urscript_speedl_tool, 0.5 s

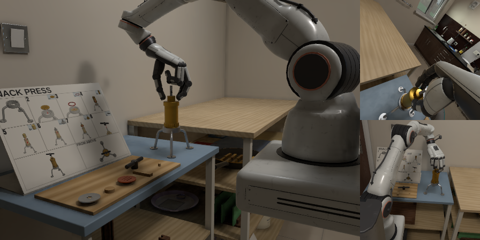R -35 105 1177, 0 100 1, 100 -1 4, 38, tips 21 37 177, 34 96 178, 8 96 178, -14 58 91, -30 56 83. Base. Camera 324, 0 17 99, 100 0 0

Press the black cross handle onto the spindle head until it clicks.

speedl(in_tool([0.000, -0.001, -0.068, 0.00, 0.00, 0.00]), a=5)
rq_move(184)
set_thumb([0.000, 0.000, 0.000])
set_index([0.000, 0.000, 0.000])
set_middle([0.000, 0.000, 0.000])
set_ring([0.000, -0.002, 0.004])
set_little([0.000, 0.000, 0.000])
set_base([0.000, 0.000, 0.000])
